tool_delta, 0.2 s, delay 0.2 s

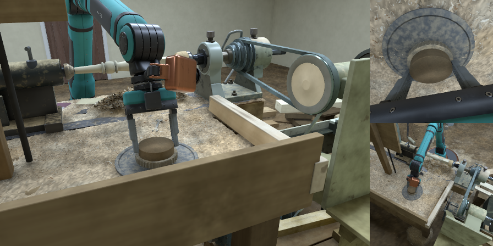R -70 288 570, 11 93 -34, 95 0 31, 78. Camera 326, -1 38 92, 100 2 0

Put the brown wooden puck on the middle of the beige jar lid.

R501500503500500500532
